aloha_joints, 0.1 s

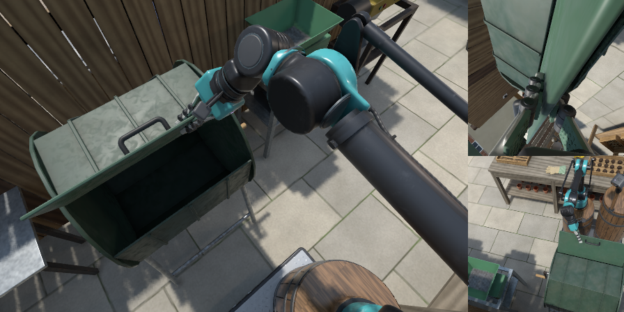R joints -89 9 81 33 65 73, 89 632 1246, -50 43 -76, 1 -87 -49, 7. Camera -14 295 1693, 28 39 -88, 79 -61 -2
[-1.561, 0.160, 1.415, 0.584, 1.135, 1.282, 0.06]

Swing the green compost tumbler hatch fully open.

[-1.559, 0.309, 1.304, 0.559, 1.268, 1.370, 0.00]
